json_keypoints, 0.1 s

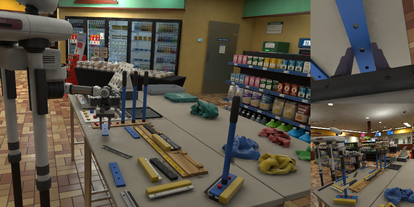R 613 87 56, 0 -1 -100, -81 58 0, 37. Base. Camera -286 -1088 583, 73 64 -24, 66 -74 6
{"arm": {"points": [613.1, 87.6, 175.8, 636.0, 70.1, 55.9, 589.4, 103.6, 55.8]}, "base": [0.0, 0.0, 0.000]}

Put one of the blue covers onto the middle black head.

{"arm": {"points": [629.8, 55.4, 207.2, 648.4, 41.7, 87.1, 609.2, 68.5, 87.4]}, "base": [0.1, -0.3, 0.000]}
